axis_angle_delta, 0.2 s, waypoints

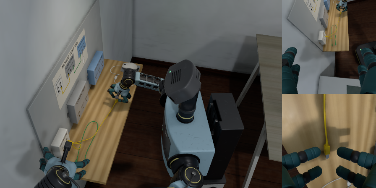R 333 -475 53, 32 -19 -93, 84 -39 37, 23, tips 19 -20 109, 19 20 109, -19 19 109, -19 -19 109. L 474 228 509, 7 -73 -67, -94 17 -29, 112, tips 19 66 131, 19 -66 131, -19 -66 131, -19 66 131. Base. Camera 278 741 1338, -5 -70 -72, -100 4 3

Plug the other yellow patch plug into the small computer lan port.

right position: 1.6 0.4 -4.7; rotation: 0.38 0.92 -0.08 21.0; gripper: 2.4; thumb: 0.0 0.0 0.0; index: 0.0 0.0 0.0; middle: 0.0 0.0 0.0; ring: 0.0 0.0 0.0
left position: 0.1 0.0 0.0
base: 0.0 0.0 0.0
